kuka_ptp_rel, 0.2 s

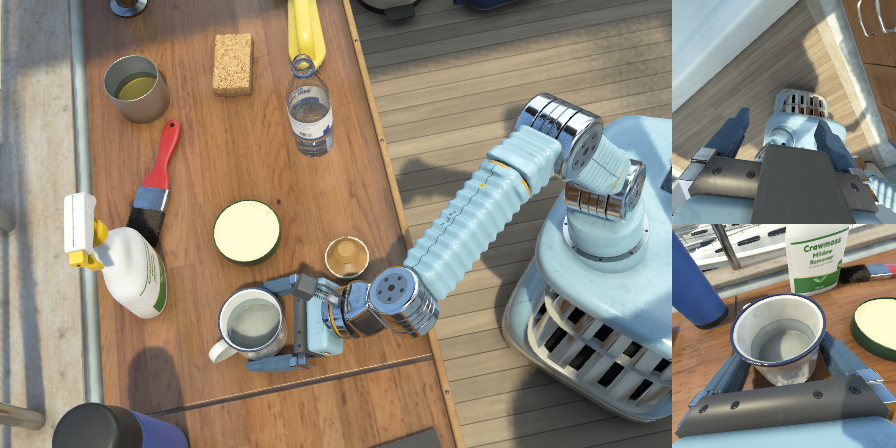R joints -3 20 -13 74 -75 49 -107, 642 -522 28, 52 -72 -46, -81 -59 0, 94. L joints -30 11 -7 64 -18 112 17, 425 203 87, 0 0 -100, 0 -100 0, 94. Torso joints 177. Camera 734 -276 919, -29 -25 -92, -56 83 -5

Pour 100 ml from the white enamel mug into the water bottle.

R: PTP_REL {A1 0.49, A2 0.62, A3 -0.13, A4 -0.60, A5 0.23, A6 -0.56, A7 -0.14}
